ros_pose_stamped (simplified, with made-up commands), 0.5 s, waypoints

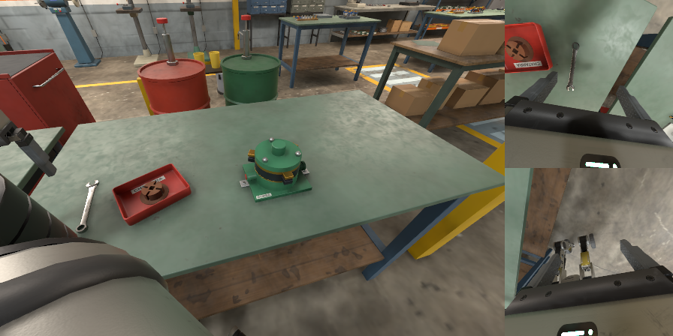R 342 -215 1067, 0 0 -100, 0 -100 0, 110. L 74 562 1003, 0 1 -100, -83 56 0, 110. Base. Head 34 43. Camera 109 46 1268, 61 41 -68, 56 -83 0
right_pose: {position: {x: 0.3418, y: -0.2149, z: 1.0668}, orientation: {x: -1.000, y: 0.000, z: 0.000, w: 0.000}}
right_gripper: {position: 0.1100}
left_pose: {position: {x: 0.0739, y: 0.5616, z: 1.0032}, orientation: {x: -0.466, y: 0.885, z: 0.002, w: 0.002}}
left_gripper: {position: 0.1099}
base: {forward: 0.0000, left: 0.0000, turn_left: 0.000}
head: {pan: 0.595, tilt: 0.750}

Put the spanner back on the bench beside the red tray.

finished: true
